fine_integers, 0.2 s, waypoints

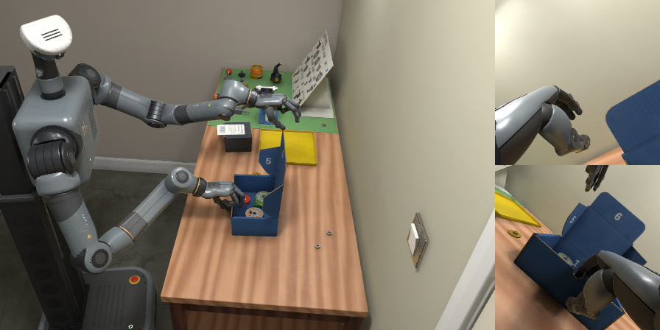R 564 -84 853, 42 -3 -91, 91 -1 42, 31, tips 17 23 123, 26 71 125, 6 70 125, -13 40 66. L 770 52 1089, 58 -22 -78, -79 8 -61, 40, tips 17 -18 123, 26 -74 125, 6 -75 125, -13 -40 67. Base. Camera 437 -1217 1893, 12 79 -61, 99 -13 3
56438,-8437,85253,19894,19480,4129,3093,1703,2304,12350,2568,7074,12498,560,7020,12466,-1308,3978,6584,77048,5190,108949,-17588,20542,-8285,4010,1717,-1822,12342,2604,-7449,12465,560,-7516,12479,-1311,-4032,6653,0,0,0

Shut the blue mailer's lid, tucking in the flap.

56516,-8446,83485,20165,19605,4200,3157,1707,2242,12394,2621,7130,12500,560,7037,12472,-1308,3879,6886,79852,4309,110981,-16634,19863,-7642,3961,1724,-1825,12346,2604,-7387,12462,560,-7519,12403,-1318,-4031,6662,0,0,-3
